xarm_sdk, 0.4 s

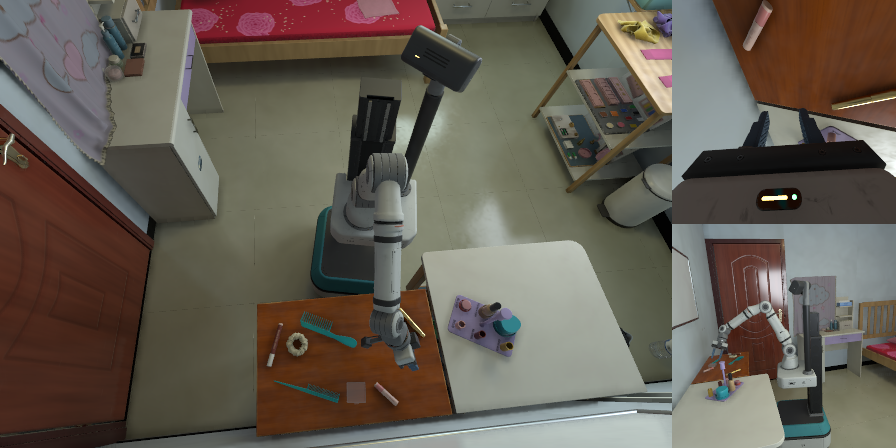R 621 158 125, 27 47 -84, -92 -15 -37, 42. Base. Camera 739 -78 1194, -44 -2 -90, -9 100 2
arm.set_servo_cartesian([620.5, 157.7, 125.0, -156.1, 22.9, -70.8])
arm.set_gripper_position(327)
base.move(0.0, 0.0, 0.0)

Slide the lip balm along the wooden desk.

arm.set_servo_cartesian([674.1, 114.7, 91.8, -169.8, 36.9, -106.3])
